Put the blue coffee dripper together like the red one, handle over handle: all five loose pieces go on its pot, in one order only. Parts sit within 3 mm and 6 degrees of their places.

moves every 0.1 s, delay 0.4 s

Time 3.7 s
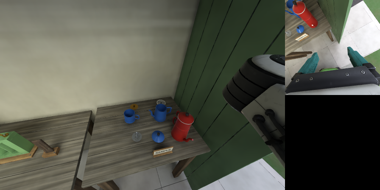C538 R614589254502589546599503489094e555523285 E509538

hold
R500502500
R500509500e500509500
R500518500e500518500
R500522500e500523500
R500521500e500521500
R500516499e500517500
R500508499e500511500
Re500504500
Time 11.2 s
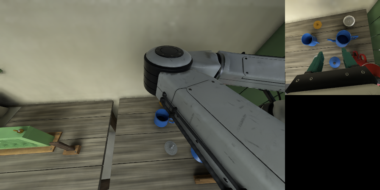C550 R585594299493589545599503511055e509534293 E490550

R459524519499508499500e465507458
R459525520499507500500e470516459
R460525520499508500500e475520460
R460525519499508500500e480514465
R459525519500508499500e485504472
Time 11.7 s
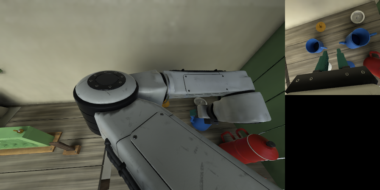C550 R563607310500590544600502496030e483535272 E490550

R460525519500508499500e489499479
R461524519500508500500
R464522518500507500500
R470518515500506500500
R478513511500505499500
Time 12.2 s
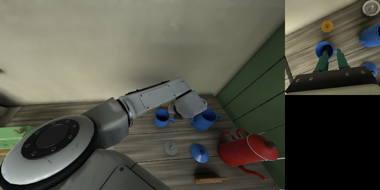C550 R541621320507591542598501482030e471542253 E490550

R488507505
hold
hold
hold
R500500500
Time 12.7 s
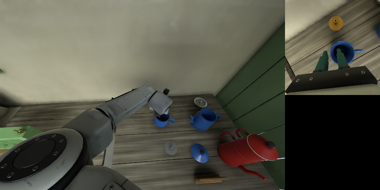C550 R523632329512591540595500470030e468542248 E490550

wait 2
R501511500499500501500
R501522500
R501526500
R500523500
R500519500
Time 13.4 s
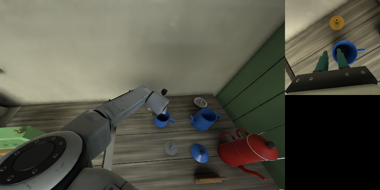C550 R522633329513591540595500470030e468543248 E490550

R500514499
R500507500
hold
hold
hold
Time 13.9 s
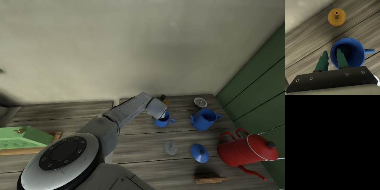C550 R522646329512591540595500470030e471551250 E490550

hold
hold
hold
R500499500500500500470
hold
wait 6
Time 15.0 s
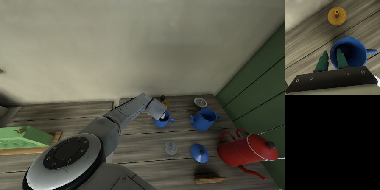C550 R523647329512591540595500470025e471551250 E490550

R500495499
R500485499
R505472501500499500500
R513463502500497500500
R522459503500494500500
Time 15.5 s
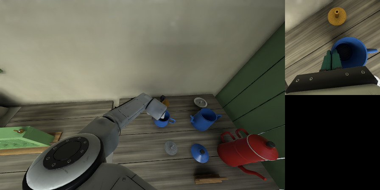C550 R523647329512591540595500470007e471551250 E490550

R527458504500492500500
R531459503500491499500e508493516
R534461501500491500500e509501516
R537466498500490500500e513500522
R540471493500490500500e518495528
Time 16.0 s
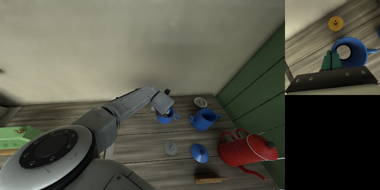C550 R529630330509591540597501476006e471541254 E490550

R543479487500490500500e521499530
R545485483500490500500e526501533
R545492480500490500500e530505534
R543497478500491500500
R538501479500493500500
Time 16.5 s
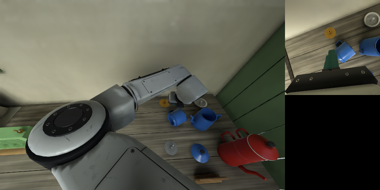C550 R546612329503591542600500492000e476540262 E490550

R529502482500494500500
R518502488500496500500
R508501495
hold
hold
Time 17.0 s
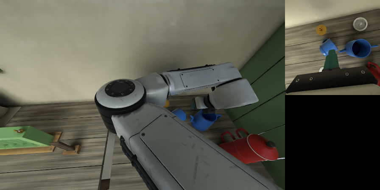C550 R569608319496591542600500508000e491543279 E490550

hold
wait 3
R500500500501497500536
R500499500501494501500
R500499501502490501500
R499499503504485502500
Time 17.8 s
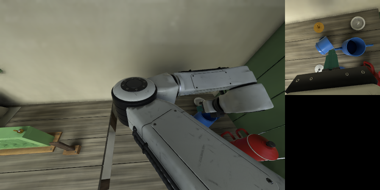C550 R574609316495591541599500512000e495545282 E490550

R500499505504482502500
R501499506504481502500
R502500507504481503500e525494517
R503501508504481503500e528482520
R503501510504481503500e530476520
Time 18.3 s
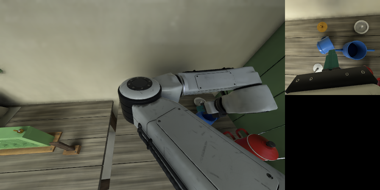C550 R574609317487589543596501526000e499547285 E490550

R503501511504481503500e531477518
R504502512505481502500e533478516
R504503512505481502500e532480514
R504504513504481502500e532488511
R505504513504481502500e529492509
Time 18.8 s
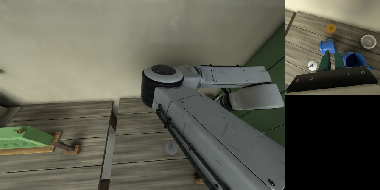C550 R575609321468585541581502558022e513542294 E490550

R504506513504481502500e528496507
R504507513504481503500e530495507
R503508513504481503500e528499505
R503509513504481502500e524508503
R502510513504481502500e523511502
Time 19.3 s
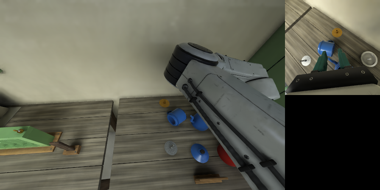C550 R577611328450580534555499583036e529534301 E490550

R502513512504482502500e522517501
R501512511505482502500
R500514511505481502500
R498516510504481503500
R497517508504481503500
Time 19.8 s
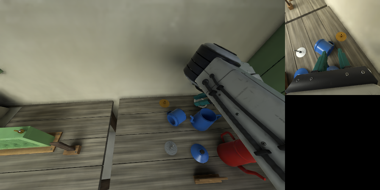C550 R578616335437576519522495597036e544536303 E490550

R495518507505481502500
R493519506505481502500
R491521503504482502500
R489523501504482502500
R487522499504484502500
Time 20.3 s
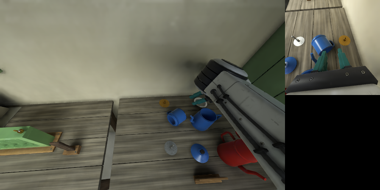C550 R578625341430571499484486598036e557548302 E490550

R487520498504486502500
R488517497503491501500
R489514497501496501500
R491510498
R495506499500500500500
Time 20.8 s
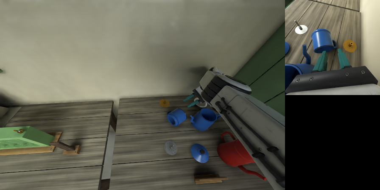C550 R573636342430569482456479587036e564557299 E490550

R498502500
hold
hold
hold
hold
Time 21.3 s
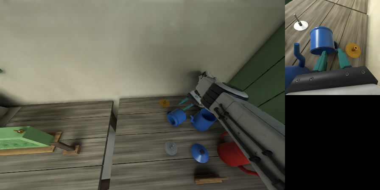C550 R567643341431569477449476583036e564562297 E490550

R493506498
R487512496
R483516495501499500500
R483516496
R486513497
R490510497
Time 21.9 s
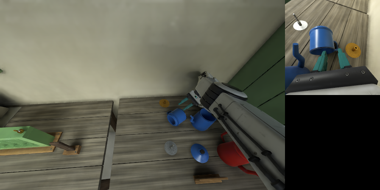C550 R566644341431569477449476583036e563562297 E490550

R492508497
R493506498
R495503499
hold
R500500500
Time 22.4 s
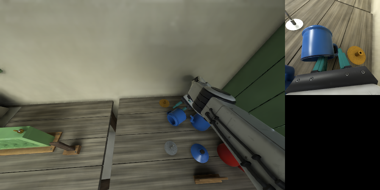C550 R558652339431569477448475582036e557567296 E490550

hold
hold
hold
hold
R500499500500500500464
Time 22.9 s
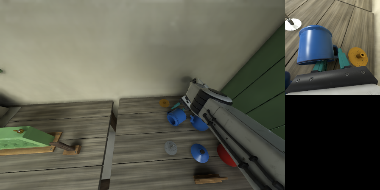C550 R557653339431569477448475582036e557567296 E490550

hold
hold
R500500499
hold
hold
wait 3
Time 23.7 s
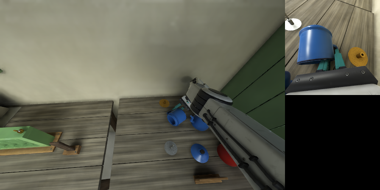C550 R557653338431569477448475582015e557567296 E490550

hold
R500496501e499495503
R499492502500500499500e495492504
R498486503500501498500e488489506
R498482504499502497500
R499477505498505493500
R501473505497507489500
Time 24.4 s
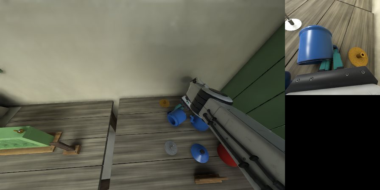C550 R557653338431569477448475582012e557566296 E490550

R502471504496509486500
R504472503496510485500
R505473502496511484500
R507475501496511484500e470481498
R508477499496511484500
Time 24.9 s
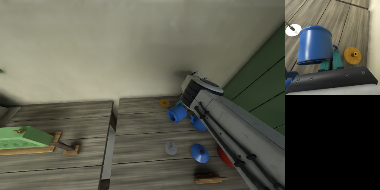C550 R556642341437576481452482586012e544558299 E490550

R509479498496511484500
R510481497496511484500
R512481497497511485500
R513483496497511484500
R513484495496510484500
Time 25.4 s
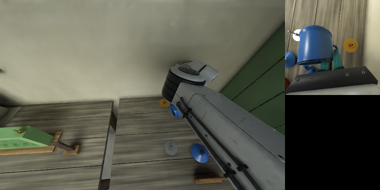C550 R559629342459590486468500595012e526548298 E490550

R513486494496510484500
R514487494496511484500
R514488493496511484500
R515489492496511484500e491506494
R515490492496511484500
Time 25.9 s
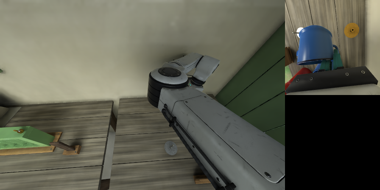C550 R566620340484598486490512599012e515546294 E490550

R516491492497511484500
R516492492497511485500
R515492492496511485500
R515494492496511484500
R515495492496511484500
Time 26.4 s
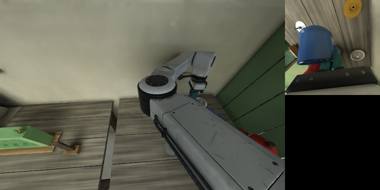C550 R574614336510598481515518597012e509550290 E490550

R515495492496511484500
R515496492496511484500
R514497492497511484500e506514498
R513498493497511484500e507512498
R510498494496510485500
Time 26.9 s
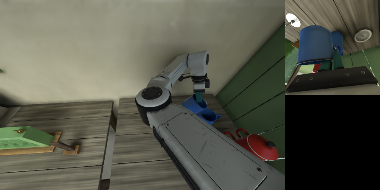C550 R583610332535588469542515589012e509560287 E490550

R507498496496509487500
R505499497498507490500
R503499498499504493500
R501499498499502497500
hold
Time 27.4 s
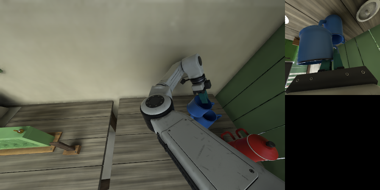C550 R589609328551573455562505578012e514567286 E490550

hold
hold
hold
hold
hold
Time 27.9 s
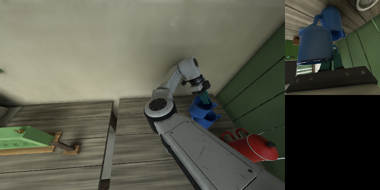C550 R590609328555568451567500575012e515569286 E490550

R511500499
R524500498
R535500496500501500500
R538501496501501500500e520499509
R534502496
R526503497
R516507498
R509510499
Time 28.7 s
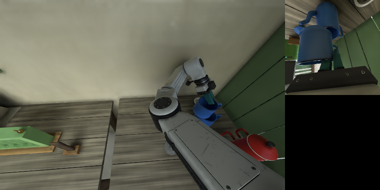C550 R601609327554568451567500574012e522569289 E490550

R503510500
R501508500500500501500
R500507499
R500507499
R499507500
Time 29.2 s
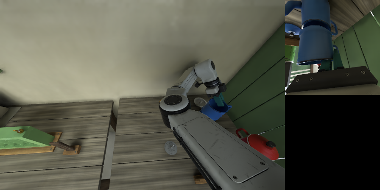C550 R612612326554568451567500574012e528570290 E490550

R500506500
R500503500
hold
hold
hold
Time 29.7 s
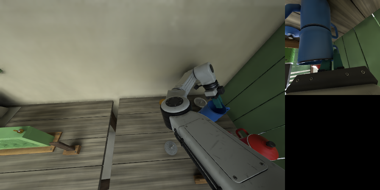C550 R612617326554569451567500574012e529572290 E490550

hold
hold
hold
R500500500500500500514
hold
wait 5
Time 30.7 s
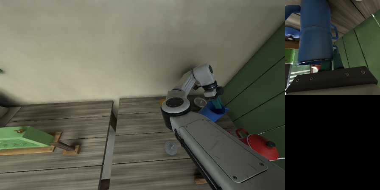C550 R612617326554569451567500574012e529573290 E490550

hold
R500488499
R500475499e493489504
R498465498e490484505
R494463496501501500500
R485473489506503503500
R475487482511506506500
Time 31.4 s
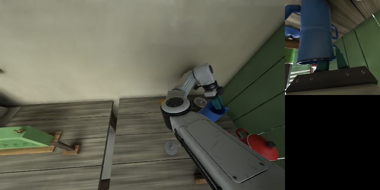C550 R612616326554569451567500574026e529572290 E490550

R466496476513508507500e463491488
R461501473514509507500e460491484
R459504472515509508500e460492481
R459507472515509508500e462493479
R459513472515509508500e464495476
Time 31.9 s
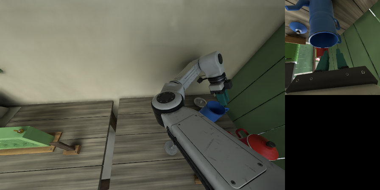C550 R606602321548575455571497571026e519565290 E490550

R460518473515509508500e465496473
R463520475515509508500
R466521478515509509500
R469522480515509509500
R470523480514509508500
